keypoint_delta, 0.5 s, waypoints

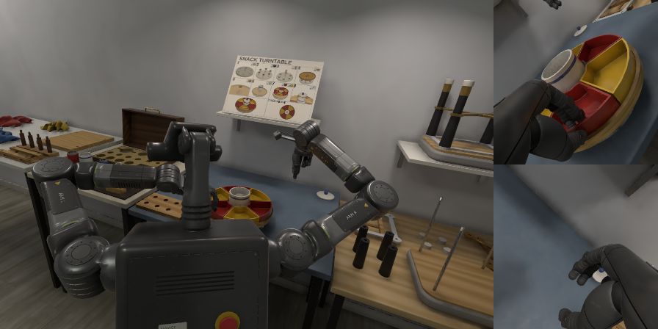R 233 402 967, 0 100 0, 23 0 97, 41, tips 15 19 124, 24 75 125, 6 75 125, -10 41 66, -21 40 59. L -93 520 823, 20 97 16, -75 26 -61, 0, tips 15 -38 123, 25 -53 125, 6 -54 125, -10 -43 55, -22 -42 51. Base. Camera 594, 3 37 93, 100 -8 0

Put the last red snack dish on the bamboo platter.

R589545575485500491514499509t500493500i500506500m500507500r500500500l500500500 L500490500488505490512497510t500511501i499487500m500488500r500501504l500501503 B500500500
